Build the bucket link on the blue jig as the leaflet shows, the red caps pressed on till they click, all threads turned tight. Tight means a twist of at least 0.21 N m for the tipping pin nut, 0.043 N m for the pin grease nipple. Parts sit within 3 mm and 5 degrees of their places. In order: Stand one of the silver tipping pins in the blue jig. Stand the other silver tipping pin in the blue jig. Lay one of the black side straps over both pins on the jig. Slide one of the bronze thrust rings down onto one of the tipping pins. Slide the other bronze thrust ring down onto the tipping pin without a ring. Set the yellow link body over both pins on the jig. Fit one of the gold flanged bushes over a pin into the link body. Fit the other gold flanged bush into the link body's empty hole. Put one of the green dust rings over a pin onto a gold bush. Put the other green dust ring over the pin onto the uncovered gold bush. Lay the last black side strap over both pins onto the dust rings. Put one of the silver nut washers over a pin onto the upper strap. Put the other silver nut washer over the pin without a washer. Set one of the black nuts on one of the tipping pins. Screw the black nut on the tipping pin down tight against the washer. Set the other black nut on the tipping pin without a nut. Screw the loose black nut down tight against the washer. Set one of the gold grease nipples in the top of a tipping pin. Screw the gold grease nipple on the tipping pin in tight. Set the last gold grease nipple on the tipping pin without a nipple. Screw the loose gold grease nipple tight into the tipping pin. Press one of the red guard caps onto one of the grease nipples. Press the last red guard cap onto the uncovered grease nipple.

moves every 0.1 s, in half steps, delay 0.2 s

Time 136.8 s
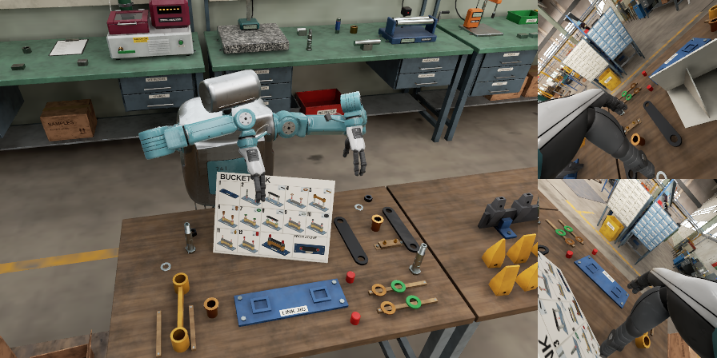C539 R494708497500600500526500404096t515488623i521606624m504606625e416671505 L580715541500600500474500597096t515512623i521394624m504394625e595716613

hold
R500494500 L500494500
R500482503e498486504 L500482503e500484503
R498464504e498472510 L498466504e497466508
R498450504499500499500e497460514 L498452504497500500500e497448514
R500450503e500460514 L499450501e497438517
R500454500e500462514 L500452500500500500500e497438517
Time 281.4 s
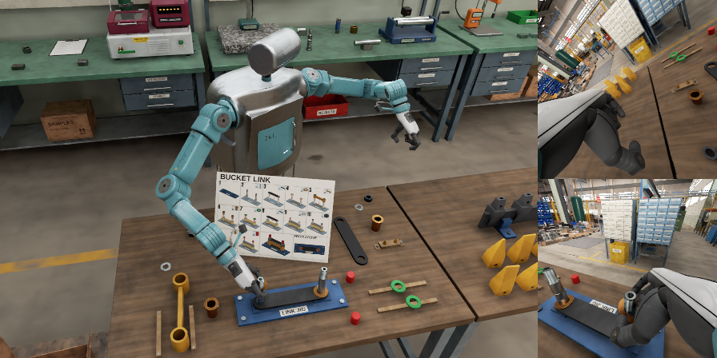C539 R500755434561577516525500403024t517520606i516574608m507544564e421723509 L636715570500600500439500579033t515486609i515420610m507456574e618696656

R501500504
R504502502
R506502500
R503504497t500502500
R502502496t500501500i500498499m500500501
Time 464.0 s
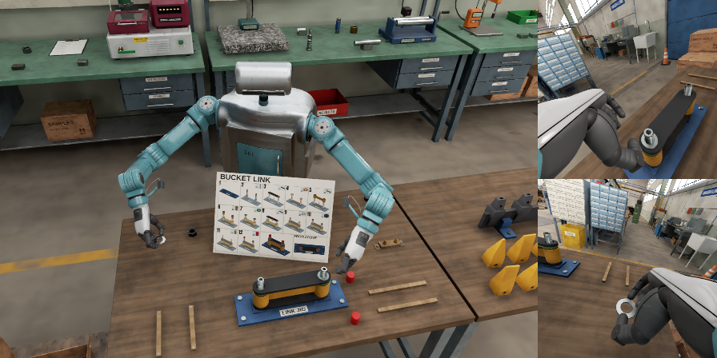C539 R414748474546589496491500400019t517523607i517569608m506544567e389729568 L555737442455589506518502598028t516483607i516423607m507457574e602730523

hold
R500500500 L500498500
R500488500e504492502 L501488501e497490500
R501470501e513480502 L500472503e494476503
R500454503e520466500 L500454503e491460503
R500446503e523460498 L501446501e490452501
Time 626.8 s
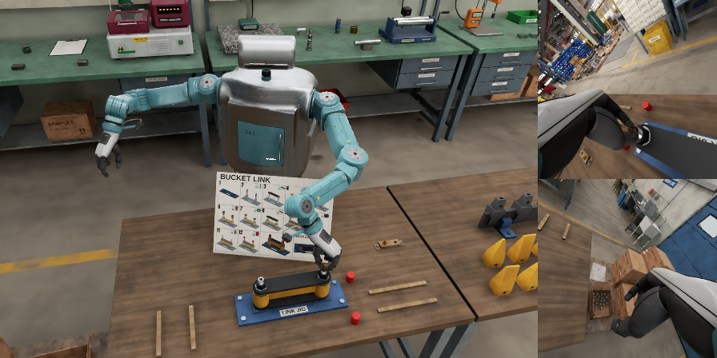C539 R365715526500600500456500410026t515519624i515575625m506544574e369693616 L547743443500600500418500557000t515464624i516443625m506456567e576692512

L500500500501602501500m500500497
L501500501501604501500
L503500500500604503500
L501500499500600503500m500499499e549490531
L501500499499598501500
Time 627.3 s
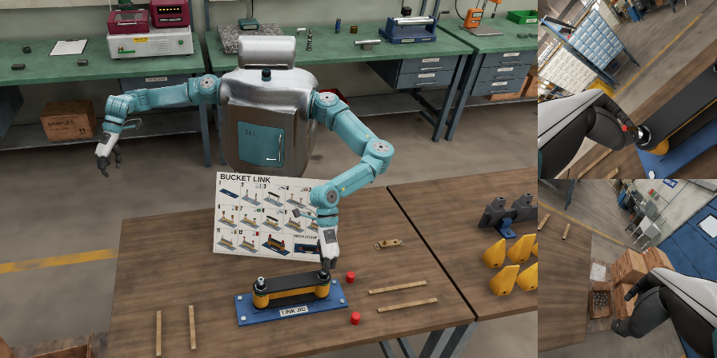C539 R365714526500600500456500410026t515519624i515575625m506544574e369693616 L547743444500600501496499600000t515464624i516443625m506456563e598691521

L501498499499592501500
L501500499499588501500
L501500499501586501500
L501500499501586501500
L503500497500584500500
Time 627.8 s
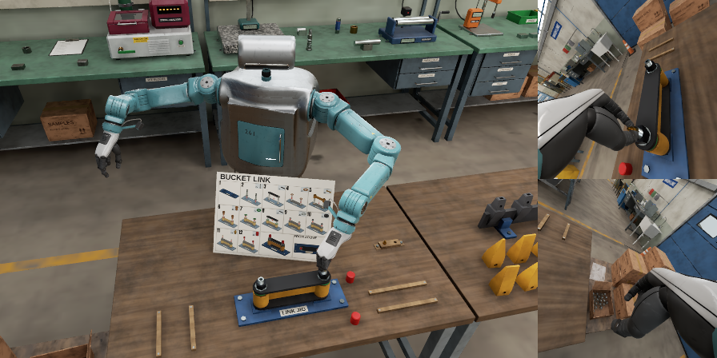C539 R365715526500600500456500410026t515519624i515575625m506544574e369693616 L547743444500600500571500570000t515464624i516443625m506455563e599692522

L503500497500576500500
L501500499501560501500t500492498i501507498
L500500500501532501500t499499500i500501500
L501500499500498500500t500501500i500499500
L501500499500464500500t500501500i500499500
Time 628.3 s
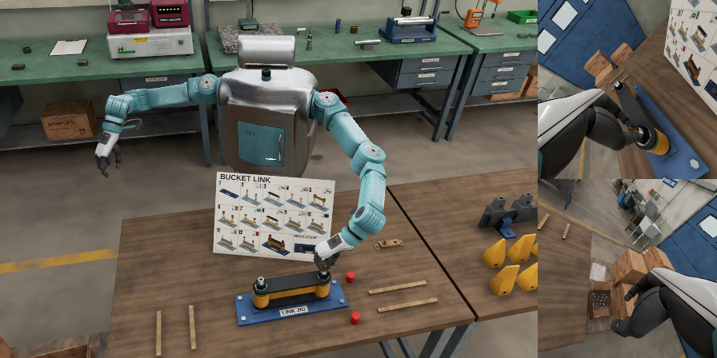C539 R365715526500600500456500410026t515519624i515575625m506544574e369693616 L547743444500600500598500520001t516465624i516442625m506455563e584693514

L503500500500440500500t500502500i500498500e571498534
L501500501500424500500t500503500i500498500
L499500501500418500500i500498499
L499498501500416503500
L499498499500414503500
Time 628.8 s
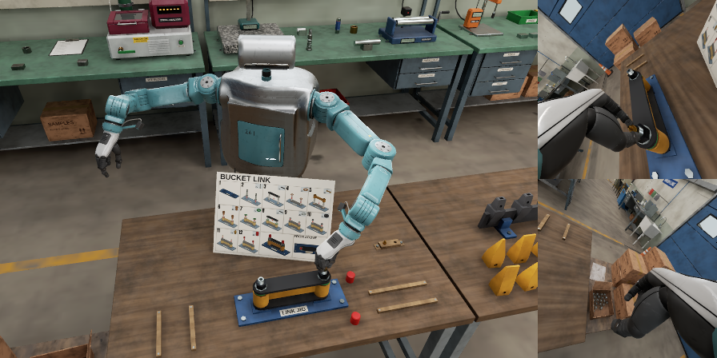C539 R365714526500600500456500410026t515519624i515575625m506544574e369692616 L548743444501600500574499567006t516468624i516439625m506455563e599692521

L499500499500410503500i499499500m500500502
L499500499500406500500t499501500i499498501
L499498499500402500500m500501507
L499498499500398500500m500501504
L500500500500396500500t500501500m500501507
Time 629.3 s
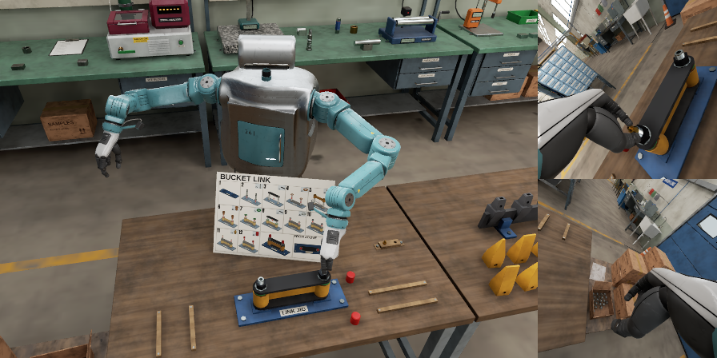C539 R365714526500600500456500410026t515519624i515575625m506544574e369692616 L547743444500600501502499600008t515469624i515436625m507456565e599690521

L501500499499396499500m500500505
L500500500500396497500m500500505e410504461
L500500500501396499500
L499500501501402499500t500496500i501506500
L499502501501416499500
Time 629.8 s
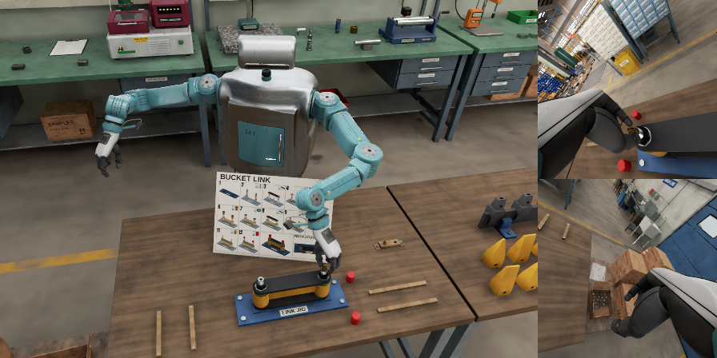C539 R365715526500600500456500410026t515519624i515575625m506544574e369693616 L548742443499600499421500562008t515470624i515436626m507457573e579692512

L500502503501440499500
L500500503501470499500t500501500
Lt500496499i500505498m500500499
Lt501491497i502510496m500500497
Lt500495499i501506498
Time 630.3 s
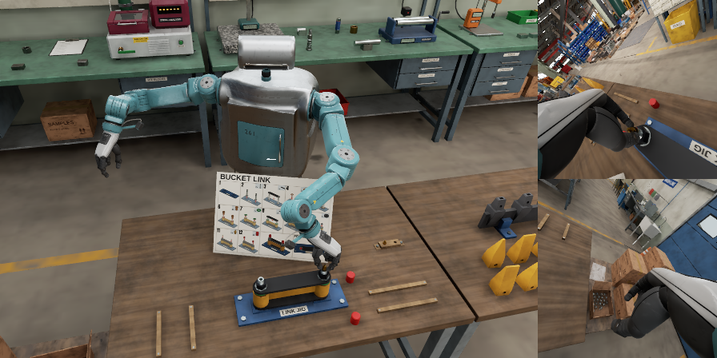C539 R365714526500600500456500410026t515519624i515575625m506544574e369693616 L547742443500600500402500522003t515467624i516442626m507457574e564692510

Lt500495499m500500497
Lm500500497
L499500501501504501500m500500497
L499500501501524501500t500494498i501506498m500500497
L500500500500550500500t500493498i501508497m500500497e565496510
L501500501499576501500i501509497m500500497
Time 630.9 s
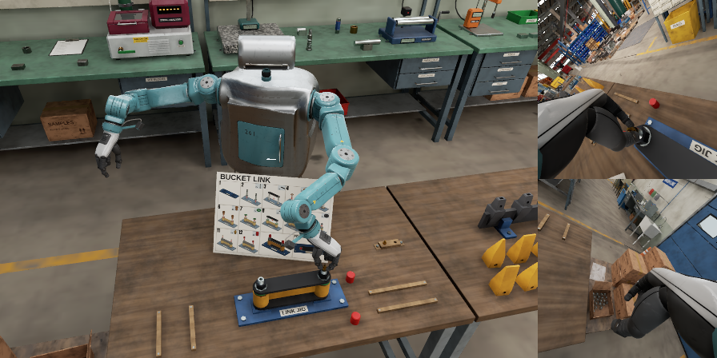C539 R365715526500600500456500410026t515519624i515575625m506544574e369693616 L547743443500600500403500525001t516466624i516443625m507456568e566693510

L501500501500594500500t500492498i501509497m500500497
L501500501500602500500t500491497i501510497m500500497
L501500501500602500500t500489496i502511496m500499498
L503500500501602501500t500488496i502513495e581490539
L503500500501604501500m500499499
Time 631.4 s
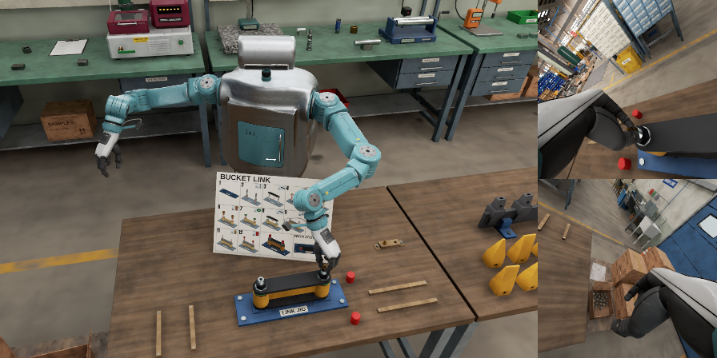C539 R365715526500600500456500410026t515519624i515575625m506544574e369693616 L547743443500600500447500585000t516465624i516443625m507456564e589692516

L503500500500602503500
L504500502500598503500
L504498499499594501500
L506500497499590501500
L506500497499586501500
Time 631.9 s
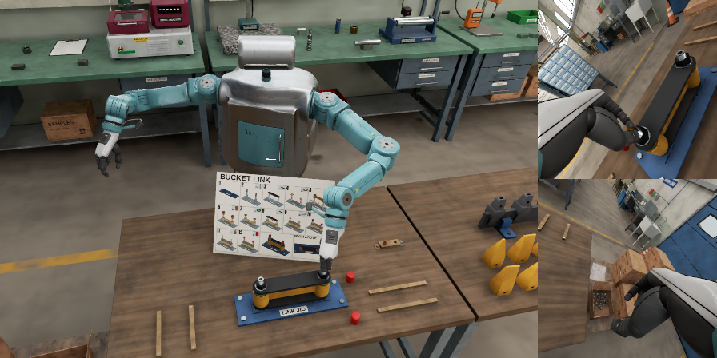C539 R365715526500600500456500410026t515519624i515575625m506544574e369693616 L547743444500600501534499594000t516465624i516444625m507455563e601691523

L506500497500586500500
L504500496500584500500
L504500496500578500500
L503500497500566500500t499491497i502510496
L501500499501540501500t499497499i500503499
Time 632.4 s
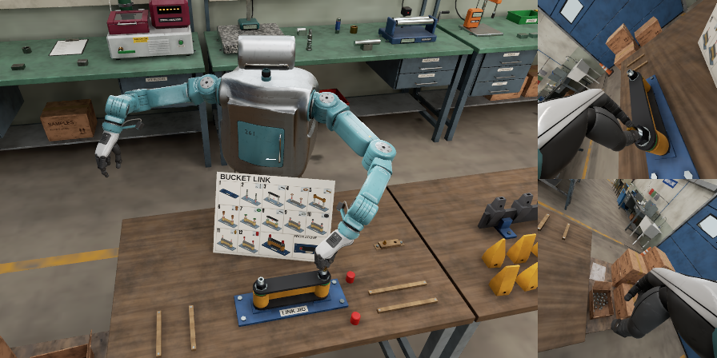C539 R365715527500600500456500410026t515519624i515575625m506544574e369693616 L547743444500600500590500543001t517465624i516444625m507455563e591694517

L503500497501510501500t499500500i500499500
L503500497500474500500t500501500i500499500e534496515
L503500497499446499500t500502500i500498500
L503500500500426500500t500502500i500498500
L500500500501418501500t500503500
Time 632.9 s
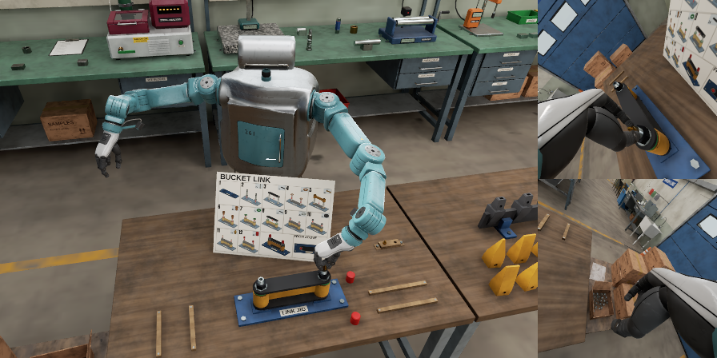C539 R365714526500600500456500410026t515519624i515575625m506544574e369692616 L547743443500600500595500532004t517467624i516441625m507455563e591693517

L500500500500414503500t500501500
L500498500499414501500
L499498501499412501500t499500500i499498500m500501505
L497500500500408500500m500500504
L499500499500402500500t498501500i499498500m500503505
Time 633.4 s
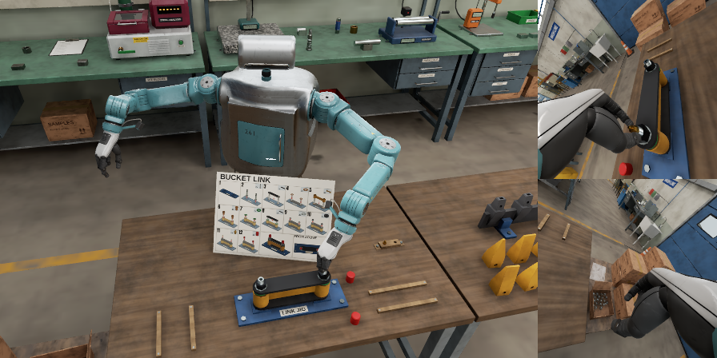C539 R365714526500600500456500410026t515519624i515575625m506544574e369692616 L548743444500600500548500588006t517469624i516439625m507455563e602690523

L500498497499398501500i500499500m499501505
L500498497499396501500i500499500m499499504
L500500497500396500500m500499504e426504460
L500500500501396499500m500500502
L500500500501396499500m500500503
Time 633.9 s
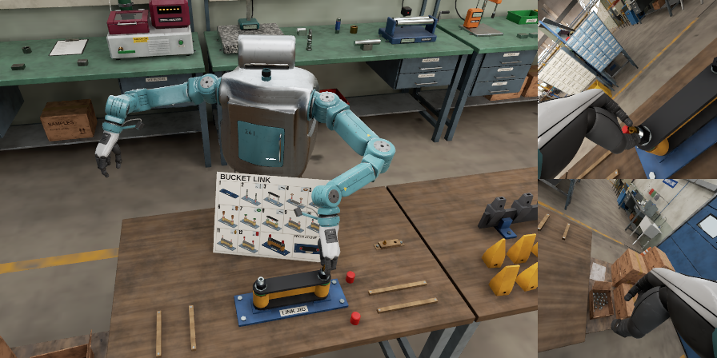C539 R365714526500600500456500410026t515519624i515575625m506544574e369693616 L547743444499600500462500593008t515469624i515436625m506456571e590692516

L499500501501400499500t500498500i500503500
L500502503501412499500t500496500i500505500m500500502
L500502503501430499500i500505500
L499500501501462499500t500497500
L499500501t500499500i500502499
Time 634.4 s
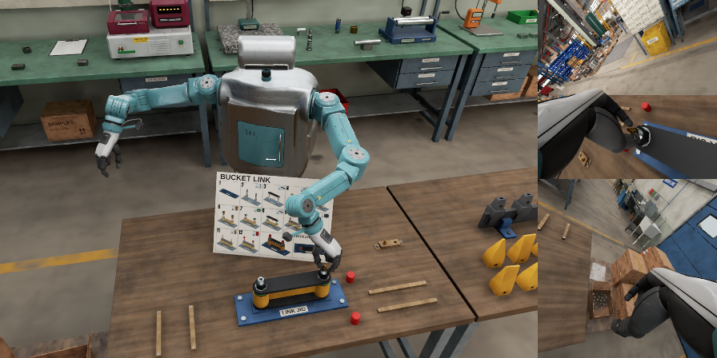C539 R365714526500600500456500410026t515519624i515575625m506544574e369693616 L548743443499600499405500532004t515467624i515439626m506456574e566693510

Lt500495499i501507498m500500498
Lt501490497i502511496m500500497
Lt501488496i502513496m500500497
Lt501487495i502513495m500500497
Lt501488496m500500497
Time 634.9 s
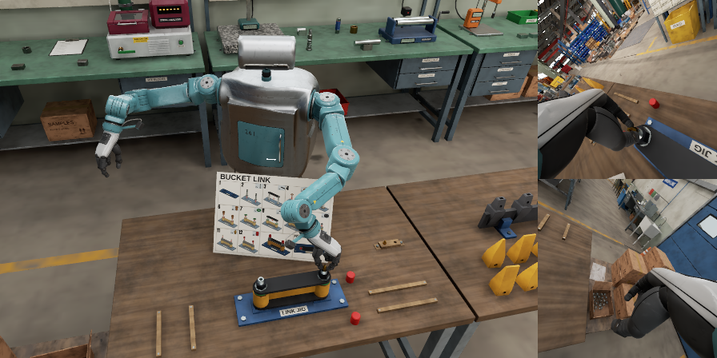C539 R365714526500600500456500410026t515519624i515575625m506544574e369693616 L547743443500600500403500522000t515465624i516443625m506456572e564693510

L500500500501516501500m500500497e521494502
L500500500500542500500m500500497
L500500500500570500500m500500497
L500500500500590500500
L500500500501600501500i502512496m500500497
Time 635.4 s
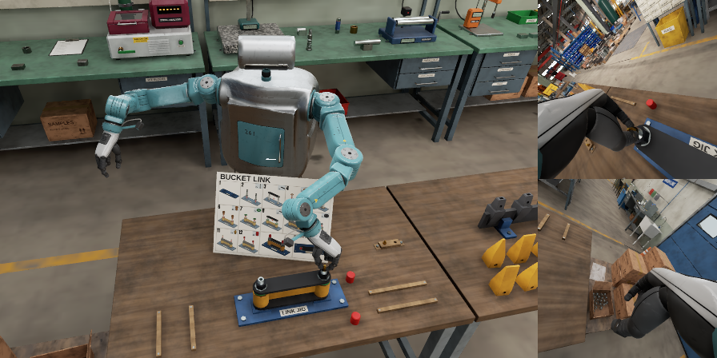C539 R365714526500600500456500410026t515519624i515575625m506544574e369693616 L547743443500600500409500541000t515465624i516443625m507456568e573692511

L500500500501602501500e597488538
L501500501500602503500
L501500501500602503500m500499498
L503500500500602500500
L503500500500600500500
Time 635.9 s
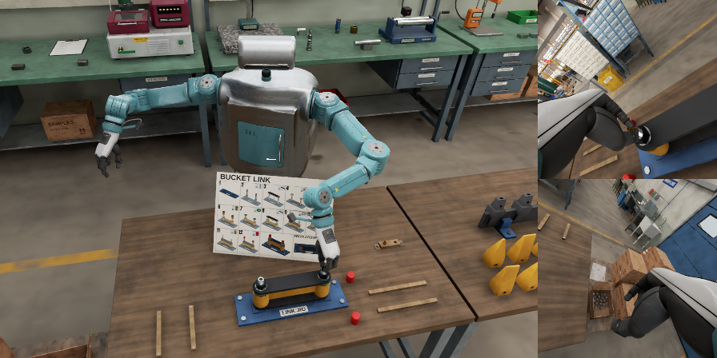C539 R365715526500600500456500410026t515519624i515575625m506544574e369693616 L547743444500600500476500597000t515464624i516443625m507456565e596691520

L503500500500594503500
L503500497500590503500
L503500497499586501500
L503500497500586500500
L503500497501586501500
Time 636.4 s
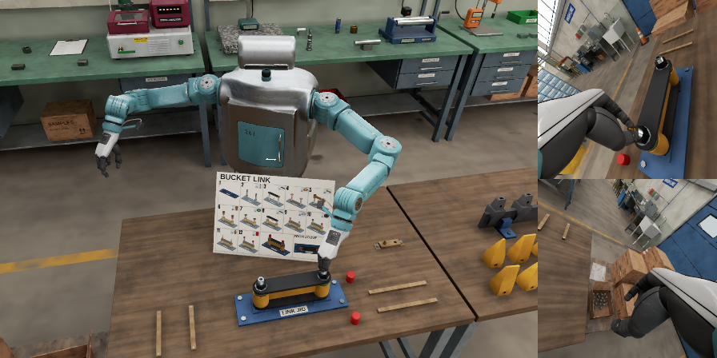C539 R365714526500600500456500410026t515519624i515575625m506544574e369693616 L547743444500600500558500581000t516464624i516443625m507455563e600692522

L503500497501580501500
L501500499500572500500t500489497i502512496
L501500499500548500500t500495498i501505498
Lt500501500i500500499
L501500499501484499500t500501500i500499500e520494509
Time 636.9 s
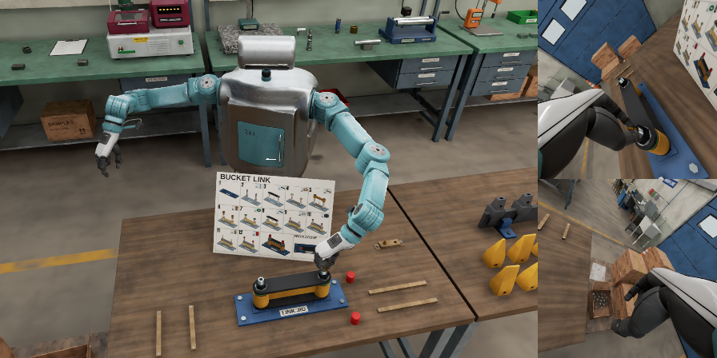C539 R365714526500600500456500410026t515519624i515575625m506544574e369693616 L547743444500600499597500524000t516465624i516443625m507455563e585693515

L501500499501454499500t500502500i500498500
L501500501501432501500t499502500
L501500501500420503500t499503500i499497500
L500500500499416501500t499501500
L499498501500414500500i499498500
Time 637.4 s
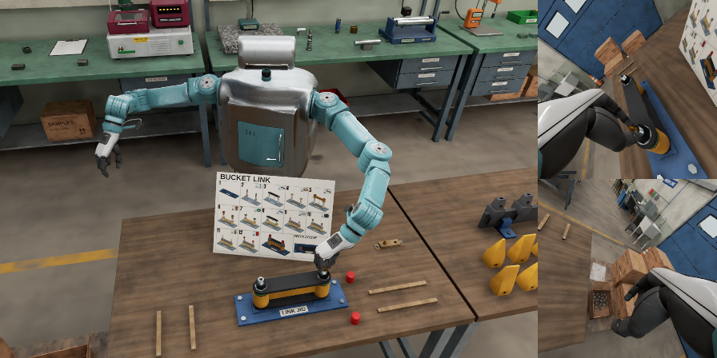C539 R365714526500600500456500410026t515519624i515575625m506544574e369693616 L548743443501600500585499553005t516467624i516440625m507455563e597692521

L497498500501414501500i500498500m500500502
L499500499500408503500t500501500m500499504
L499500499499404501500m500500505
L499498499500400500500t500502500m500503505
L500500500500398500500m500502505
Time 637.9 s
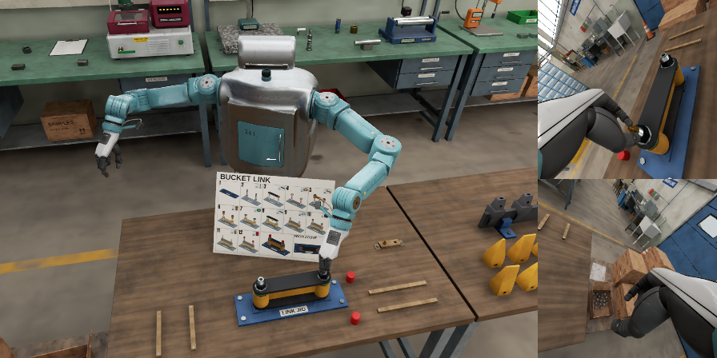C539 R365714526500600500456500410026t515519624i515575625m506544574e369693616 L547743444500600501521499598008t516468624i515437625m507455566e600690522

L500500500500396500500m499500505
L500500500501394499500e416504461
L500500500501396499500m500500502
L500500500501396499500i500501500m500500502
L499502501501408499500t499497500i500505500
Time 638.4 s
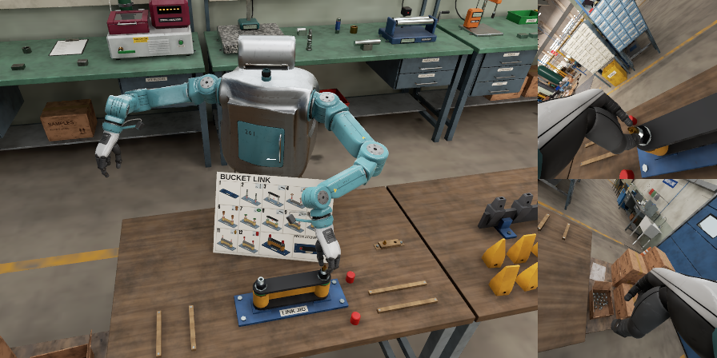C539 R365714526500600500456500410026t515519624i515575625m506544574e369692616 L547742443499600500435499576009t516470624i515436625m506456573e582692513

L497502503501424499500
L500500503501452499500i500505500
Lt500497501
Li500501500
Lt500499500i500503499
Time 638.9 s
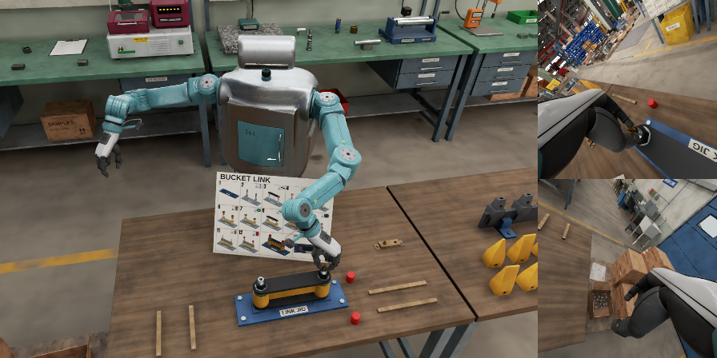C539 R365715526500600500456500410026t515519624i515575625m506544574e369693616 L547742443499600500402499522004t515467624i516441626m506456574e564693510

Lt501495498i501507498m500500498
Lt501497498i501505498m500500497
Li501505498m500500497
L499500501500510500500t500496498i501505498m500500497e514494500
L499500501500536500500t500495499m500500497
L500500500500562500500m500500497
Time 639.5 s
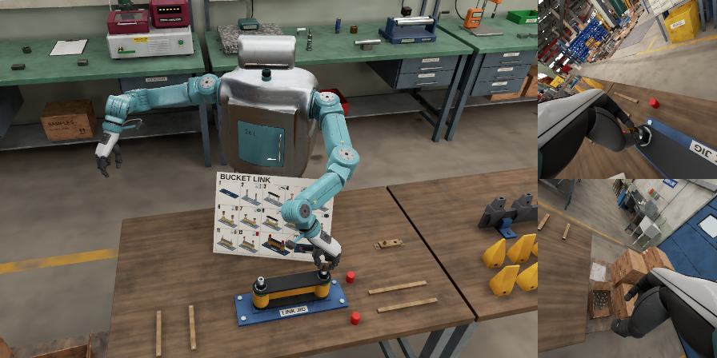C539 R365715526500600500456500410026t515519624i515575625m506544574e369693616 L547743443500600500403500524002t515467624i516443625m506456571e565692510

L500500500500584500500t500495499i501506498m500500497
L500500500500596500500t500493498i501507498m500500497
L500500500500602500500t500492498i501509498m500500497e597490535
L501500501501604501500t500491497i501510497m500500497
L501500501501604501500t500489497i502511496m500500497
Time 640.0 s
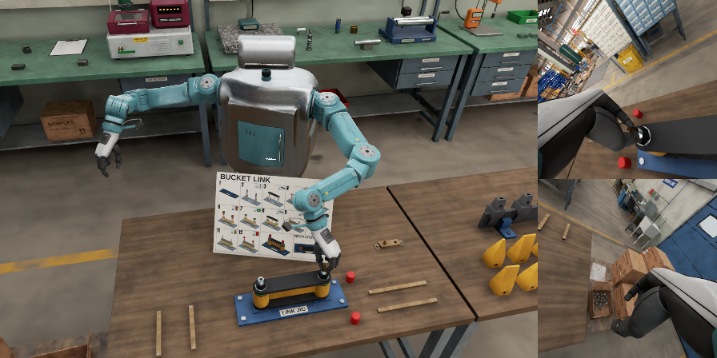C539 R365715526500600500456500410026t515519624i515575625m506544574e369693616 L547743443500600500445500584001t516466624i516443625m506456567e587692515

L503500500500602503500t500488496i502513495
L503500500500600503500m500499498
L503500500499596501500t500489496
L503500500499592501500
L504500499500588500500
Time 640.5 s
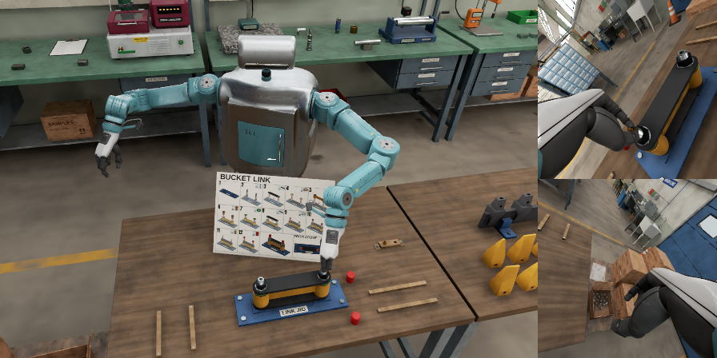C539 R365715526500600500456500410026t515519624i515575625m506544574e369693616 L547743444500600500533500594001t516465624i516444625m506455563e601691523

L503500497500586500500
L503500497501584501500
L503500497501582501500
L503500497500576500500
L503500500500556500500t499494498i501507497
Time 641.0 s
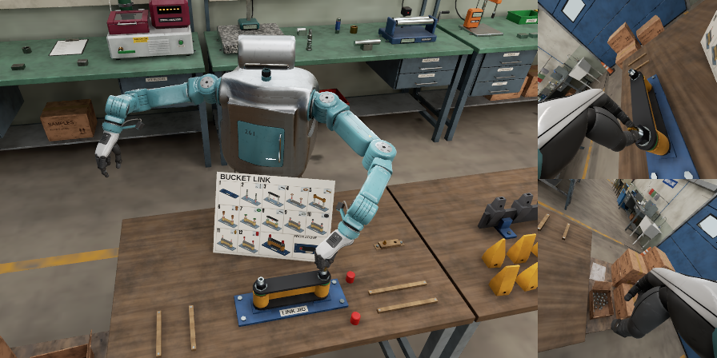C539 R365714527500600500456500410026t515519624i515575625m506544574e369693616 L547743444500600500590500545001t517465623i516444625m506455563e593693518

L503500500501528501500t499500500i500501500
L501500499500496500500t500501500i500499500
L501500499501462499500t500502500i500499500e548496521
L503500500501438499500t500502500i500498500
L501500501501422501500t500503500i500498500
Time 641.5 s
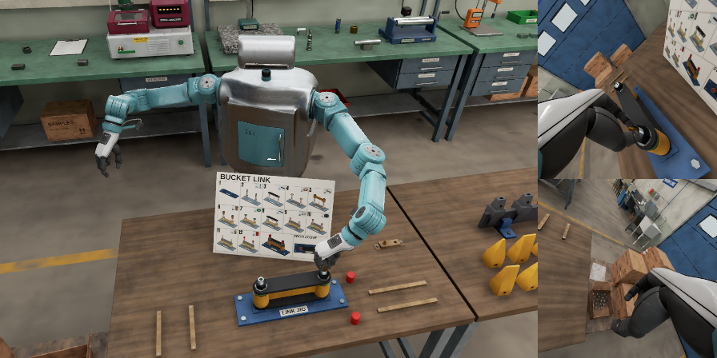C539 R365715526500600500456500410026t515519624i515575625m506544574e369693616 L547743443500600500595500532003t517467624i516441626m506455563e589693516

L500500500499416501500t500502500i500498499
L500500500499414501500t499500500
L499498501499414501500t500499500
L497500500500410503500t499500500i499498500m500501503
L499500499501406501500
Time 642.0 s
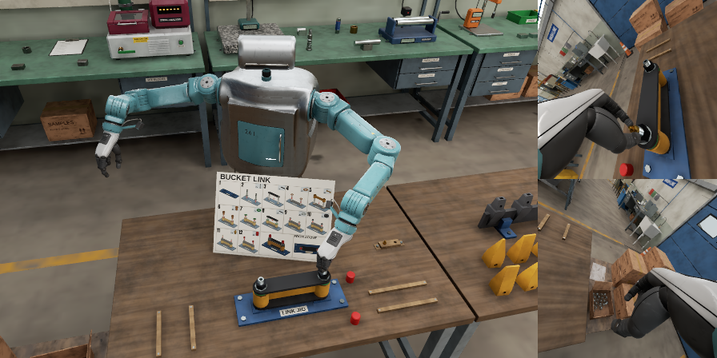C539 R365714526500600500456500410026t515519624i515575625m506544574e369693616 L548743444501600500549500587006t516468624i516439625m506455563e602690523

L499500499500402500500t499502501i499498501m500501507
L499498499500398500500m500500505
L499500499500396500500m500500503
L501500499500396500500m500500502e420506460
L500502500501396499500m500500502
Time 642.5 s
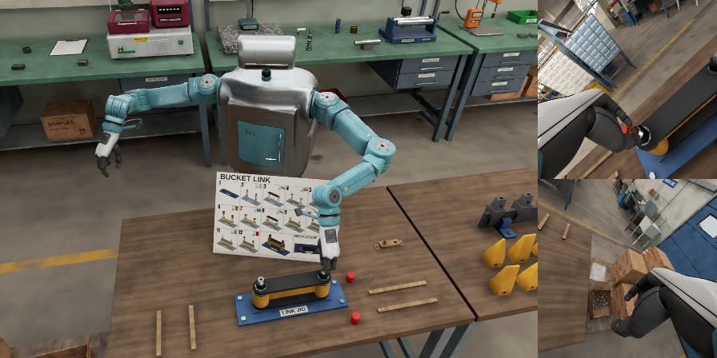C539 R365714526500600500456500410026t515519624i515575625m506544574e369693616 L547743443499600500464499593009t516470625i515436626m507456569e592691518

L500500500501396499500
L499502501501404499500t500494500i501506500m500500504
L500500503501418499500t500495499i501506499m500500503
L498500504501442499500t499497500i500503500
L500500503t499498499i500503499
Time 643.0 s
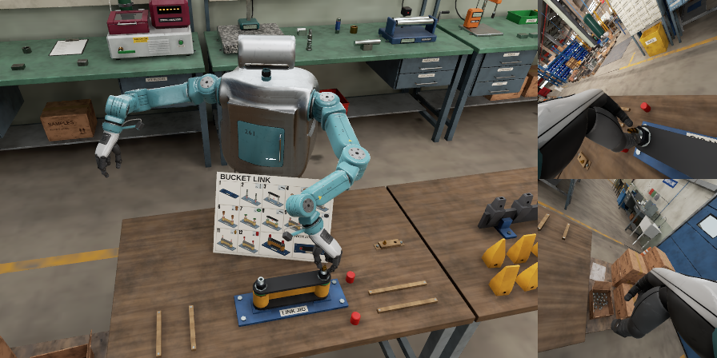C539 R365715526500600500456500410026t515519624i515575625m506544574e369693616 L547743443499600500406499533004t516467625i516440626m507456573e568693510

L500502500501494499500t500493498i501508498m500500499
Lt501490497i502511497m500500497
Lt500493498i501505498
L499500501m500500497
Lm500500497
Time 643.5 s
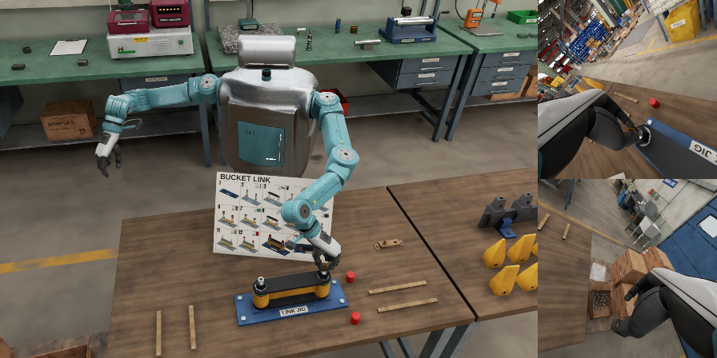C539 R365715526500600500456500410026t515519624i515575625m506544574e369692616 L547743443500600500402500522001t515465624i516443625m507456572e563693510

L501500501500504500500m500500497e510494499
L500500500500528500500e538494502
L500500500500554500500t500495499m500500497
L501500501500578500500m500500497
L503500500500594500500t501494498i501507498m500500497
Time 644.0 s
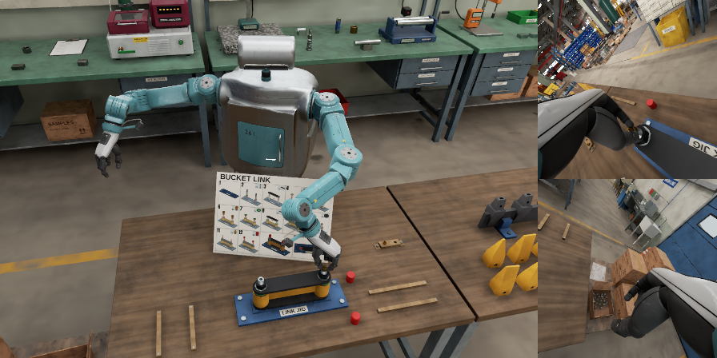C539 R365715526500600500456500410026t515519624i515575625m506544574e369693616 L547743443500600500409500541001t516465624i516442625m507456568e570692510

L503500500501602501500t500491497i501508498m500500497
L503500500501604501500t500490497i501509498m500499498e593490539
L503500500499604501500t499488496i501510497m500499498
L503500500499602501500t500487496i502511496
L503500500500600500500
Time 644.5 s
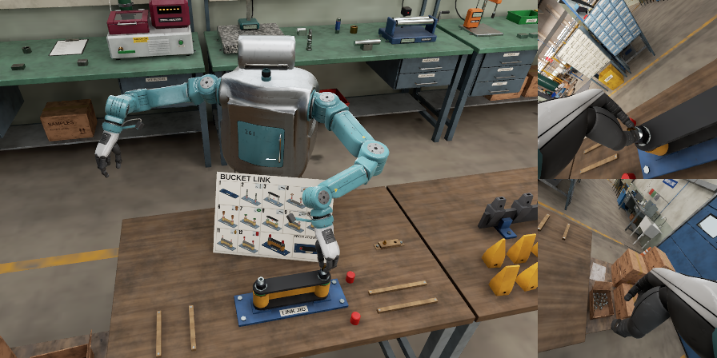C539 R365714526500600500456500410026t515519624i515575625m506544574e369692616 L547743444500600500474500597001t517465624i516443625m507455564e594691518

L504500499500598500500
L504500499500594503500t499488496
L506500497500590503500
L506500497499586501500
L504500496499586501500t499490496i501510496
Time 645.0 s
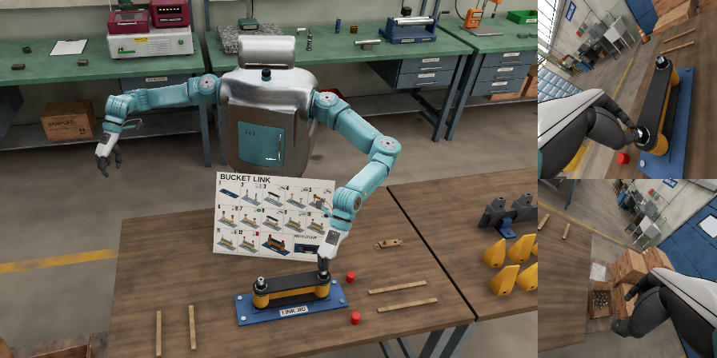C539 R365715527500600500456500410026t515519624i515575625m506544574e369693616 L547743444500600501557499582000t517464624i517443625m507455563e601691523

L504500496500584500500
L504500496500578500500
L503500497500564500500t499492498i501508498
L501500499499538501500t500498499i501503499
L500498497500506500500t499501500i501500500
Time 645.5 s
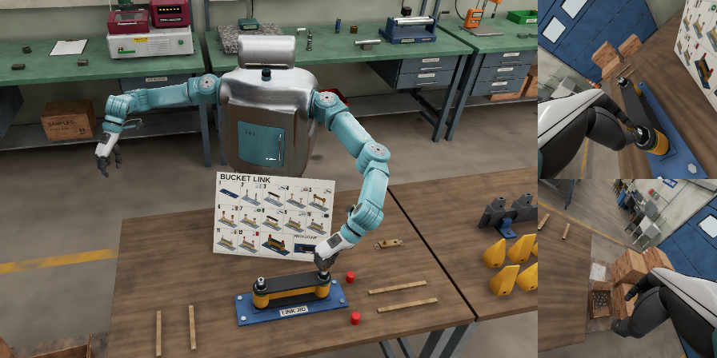C539 R365715526500600500456500410026t515519624i515575625m506544574e369693616 L547743444500600500597500526000t517464624i516443625m507455563e587693515

L502500496501472499500t499501500i500499500e532496513
L503500497500444500500t499501500i500498500
L503500500500426500500t499502500i499498500
L500500500500418500500t499502500i499498500
L500500500499414501500i500499499
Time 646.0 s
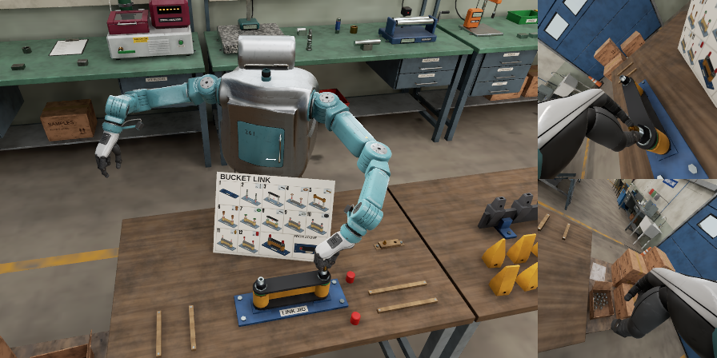C539 R365714526500600500456500410026t515519624i515575625m506544574e369693616 L548743444501600500585499552005t517467624i516439626m507455563e595692519

L497498500499414501500i500499499m500500501
L499500501500412503500t500501500i500498500m500499503
L499500499500408503500t499501500m500501507
L499498499499402501500t499502500m500501504
L499498499500398500500m499501506
